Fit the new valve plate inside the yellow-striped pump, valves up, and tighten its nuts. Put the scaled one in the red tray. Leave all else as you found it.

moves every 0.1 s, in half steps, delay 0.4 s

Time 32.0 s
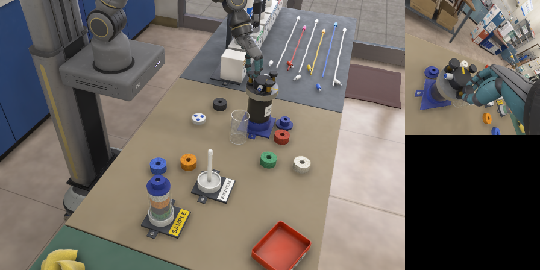C541 R536658502499600500556501417017t513525605i518554606m504554605e448580538

R502498498504374498500
R502496498506368499500
R502496498506364499500
R502498498506362499500
R500498498506362499500
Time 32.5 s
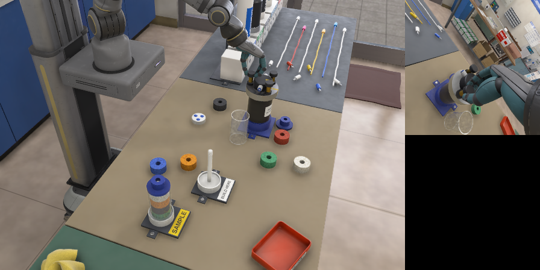C541 R535658502498600498600502491017t513525605i518555606m504555605e439582521

R500498498504368500500
R500500500504386500500
R500500500502412502500
R498500500502446502500
hold
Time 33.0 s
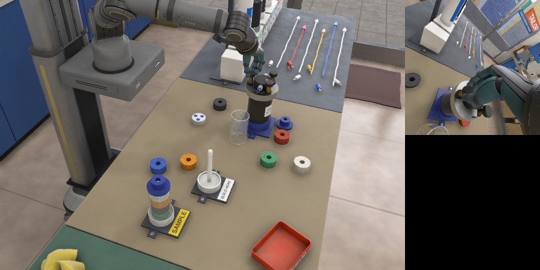C541 R535658502500600498563501577017t514524605i518554606m504553605e446604499

R498500500502492502500
hold
Rt498516495
Rt498512496i499491497m500498499
Rt499506499i500496499m500499500
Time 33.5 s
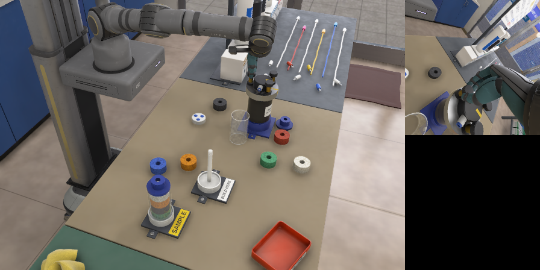C541 R536658502501600499509501600017t515524605i518555606m504553605e464618506

R500500500500502500500t501500500i500501500m500499500
R500500500500504500500t501499500i500501500m500501500
R500500500500508500500t501499500i500502500m500502500
R500500500500522500500t500498500i500502500m500503500
R500498500500544500500t500496500i500504500m500504500
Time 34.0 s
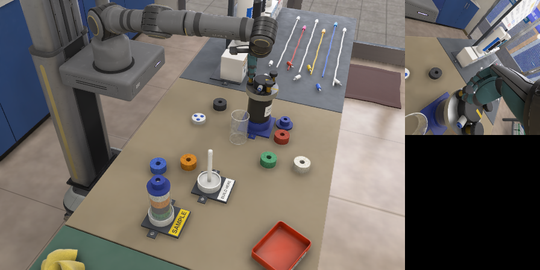C541 R535658502500600500509500600018t514524605i518555606m504554605e465619506

R498498500500574500500t499493499i500505500m500506500
R498498500502602500500t499495499
R498498500502622500500t499498499
R498500500502630500500t499500500
R498500502500634500500
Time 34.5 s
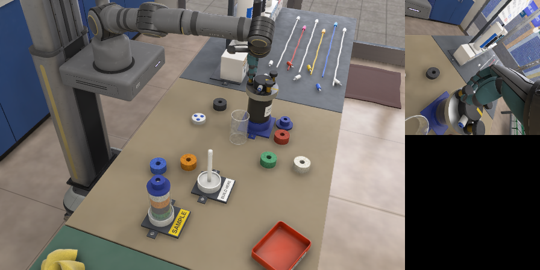C541 R536658502500600499520501598024t514521605i518558606m504557605e461615503

R498502502500634500500
R498502500498632500500
R498502498498628498500
R500498498498626498500i499500500
R500496498500624496500
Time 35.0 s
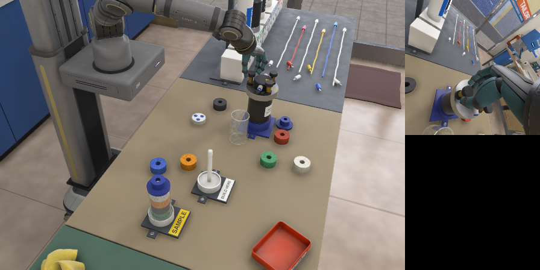C541 R536658502499600500586501551032t513517604i518562606m504562605e440595503

R502494498500624498500i499500500
R504494498498626498500e545506567
R504494496496630500500i500500499
R504496496494634499500
R502498496494634501500
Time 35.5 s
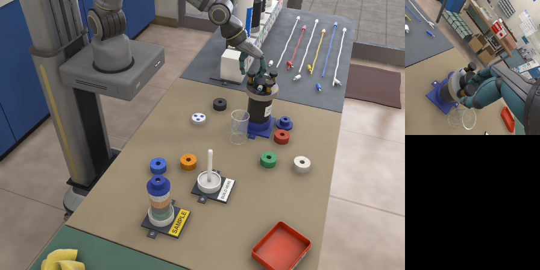C541 R535658503498600501592502462032t513517605i518561606m504562605e442579530

R502500500496634502500
R502500500498634502500i500500501
R502502502500634502500
R500502502500624502500
R498502502500606502500
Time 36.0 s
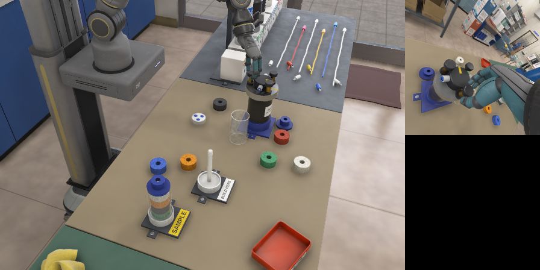C541 R535657502501600501524501403032t513517605i518561605m504562605e454583540

R498500502500580502500
R498500500500546502500
hold
hold
hold
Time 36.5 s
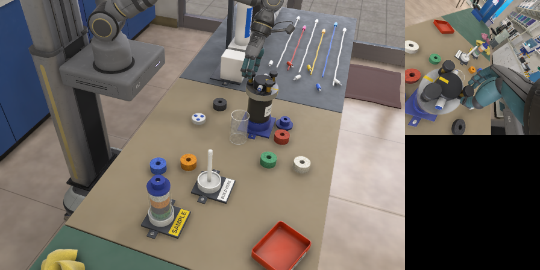C541 R536658502500600500437500423032t513517605i518561606m504562605e473604539

hold
R500498498t500505500i500493500m500495500
R500498496
Rt500505500i500493500m500495500
R500500496500498498500t500505500i500497499m500495500
Rt500504500m500495500
